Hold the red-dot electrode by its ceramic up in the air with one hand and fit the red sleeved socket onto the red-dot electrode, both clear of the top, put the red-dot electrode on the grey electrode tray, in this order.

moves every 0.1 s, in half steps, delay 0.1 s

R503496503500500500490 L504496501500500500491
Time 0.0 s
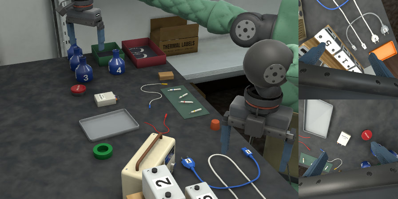C529 R445616544500600500413500549110e481590662 L551623402500600500587500451110e677585411

R506498500 L502498513500516500500
R512500496500500500481e503470490 L500500534500538500481
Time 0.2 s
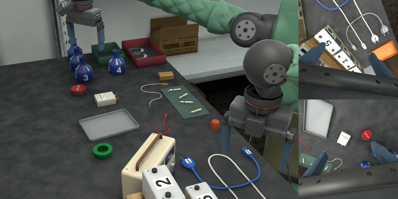C529 R445616544500600500413500549109e481590661 L551623403500600500586500448110e677586411

R521504488e506460489 L496504562500564500500
R527504482499498502490 L494506589500584500472
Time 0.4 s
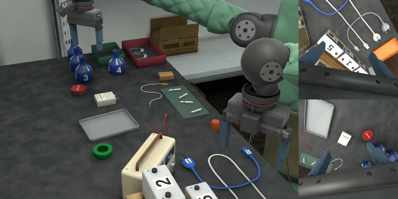C529 R446617542500600500413500549091e482586661 L550624408500600500573500431110e676586411

R530506478 L491510604500592500500e470518503
R531508476500500500490 L488510612500596500479e467516504
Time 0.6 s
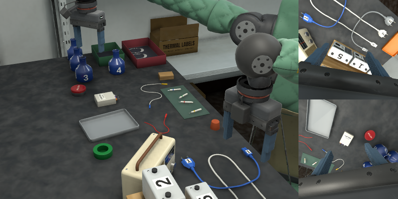C529 R449617540500600500412499548081e482584660 L549625419500600500546500411082e674588411

R531508476 L490508615500596500500e458520505
R533508477500498500491 L491510617500596500491e456522507
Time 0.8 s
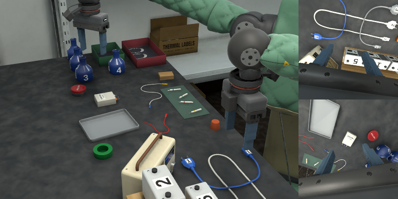C529 R452619537500600501412500548071e482582659 L548626431500600499513499401073e672589411

R532508475 L492510613500594500500e453522508
R532510475498498499490 L490510615502596501491e448522510
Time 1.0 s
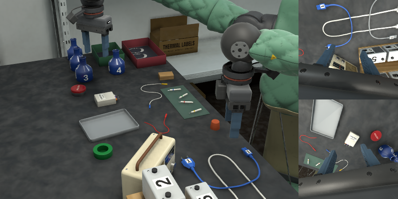C529 R455620535500600501412499547062e482580657 L546628443500600499479499402064e668591412

R531510476 L490510613503596499500e443522513
R531512476500500500490 L489510616501598498490e438524515
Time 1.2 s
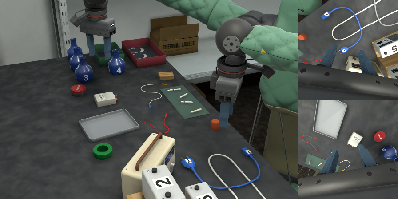C529 R458622532500600500412500547052e482578656 L545629455500600500446500416055e663592413

R530512478500498500500 L491508611500594500500e437524517
R531514476498498499490 L490508613500594500491e434524521
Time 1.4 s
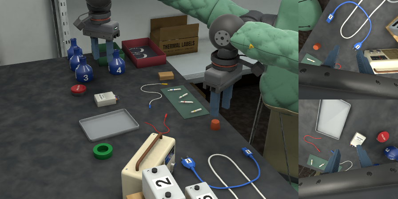C529 R461623529500600501411500547042e482576654 L544630466500600499422500438045e657594414

R531516476 L492510615500596500500e429524525
R528516478500500500490 L490512615500596500491e428526527
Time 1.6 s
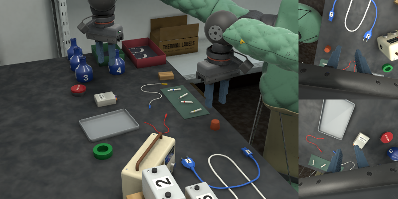C529 R464625527500600500411500546032e482574652 L542632478500600499405500469036e651596417

R528518480 L490516613502596501500e427530529
R528520478500498500493 L490520613502596501492e424530534
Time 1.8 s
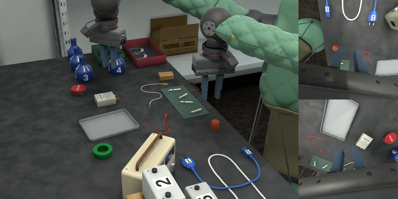C529 R466628524500600501411500546022e482572650 L541633490500600499400500503027e644598419

R526520479 L492526609500594500500
R525522481 L491534611500596500500
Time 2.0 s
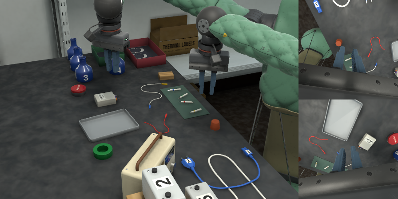C529 R468629523500600501411500546015e482571649 L540635498500600500404500528019e640599421

R525526483 L492540609500596500500
R522528484 L491546604500596500500
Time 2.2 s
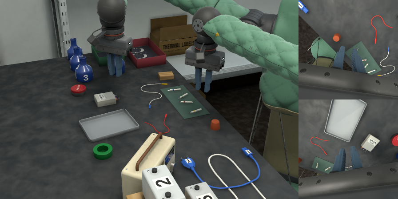C529 R470632521500600501411500545015e481569647 L539639509500600499419500559019e633602425

R520528485498498499500 L493552599500596500500e433544543
R519530487 L494558595502594501500e437546545
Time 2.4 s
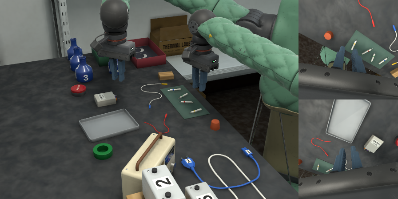C529 R472636519500600501411500545015e481569645 L537645520500600499444501583019e625607429

R518530489 L494558589502588501500e441542546
R516526490 L493554578500576500500e449544540
